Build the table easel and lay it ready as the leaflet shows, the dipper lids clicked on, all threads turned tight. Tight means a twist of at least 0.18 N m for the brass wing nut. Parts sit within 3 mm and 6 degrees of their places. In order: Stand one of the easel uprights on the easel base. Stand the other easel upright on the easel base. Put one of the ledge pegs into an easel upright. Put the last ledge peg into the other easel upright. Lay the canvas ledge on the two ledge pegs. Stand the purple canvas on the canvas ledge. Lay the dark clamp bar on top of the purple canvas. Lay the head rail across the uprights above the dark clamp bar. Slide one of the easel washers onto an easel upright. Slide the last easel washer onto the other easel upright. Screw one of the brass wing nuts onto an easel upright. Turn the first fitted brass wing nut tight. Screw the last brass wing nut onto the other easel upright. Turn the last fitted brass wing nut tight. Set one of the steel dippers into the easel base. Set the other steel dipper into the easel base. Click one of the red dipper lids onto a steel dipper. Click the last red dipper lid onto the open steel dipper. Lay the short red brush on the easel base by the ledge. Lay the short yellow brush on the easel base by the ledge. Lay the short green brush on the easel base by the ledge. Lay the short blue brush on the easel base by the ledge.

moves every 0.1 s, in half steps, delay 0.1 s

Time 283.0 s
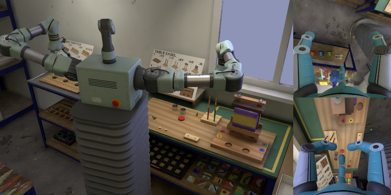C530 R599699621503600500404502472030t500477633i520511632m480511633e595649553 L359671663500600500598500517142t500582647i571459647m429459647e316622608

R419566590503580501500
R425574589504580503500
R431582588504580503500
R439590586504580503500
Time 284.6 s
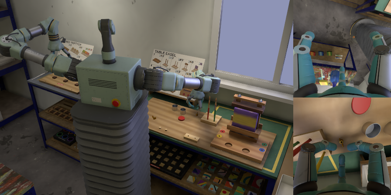C530 R578765666500600499481501598030t500477633i520511632m480511633e580685600 L359671663500600500598500517142t500582647i571459647m429459647e316622608

hold
R504502498
hold
hold
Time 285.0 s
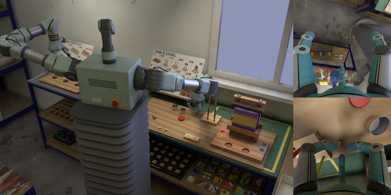C530 R579768667500600500486500599030t500477633i520511632m480511633e580686600 L359671663500600500598500517142t500582647i571459647m429459647e316622608

R499498498
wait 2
R501504497
R504512498
R504526498
R504538498
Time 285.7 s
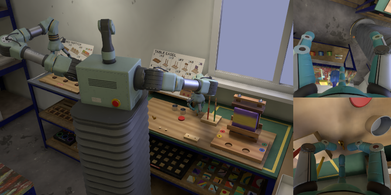C530 R579770667500600500486500599030t500477633i520511632m480511633e579687601 L359671663500600500598500517142t500582647i571459647m429459647e316622608

R502540499
R501536497
R501526497
R501516497
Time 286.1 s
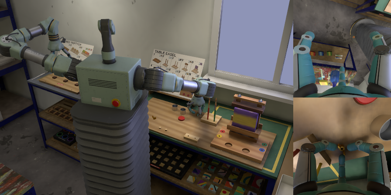C530 R579777667500600500486500599030t500477633i520511632m480511633e577691602 L359671663500600500598500517142t500582647i571459647m429459647e316622608

hold
R499502498
hold
hold
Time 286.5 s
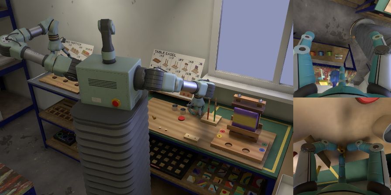C530 R579778667500600500486500599030t500477633i520511632m480511633e576691602 L359671663500600500598500517142t500582647i571459647m429459647e316622608

R501498497
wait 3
R503498496
hold
R503498496
hold
hold
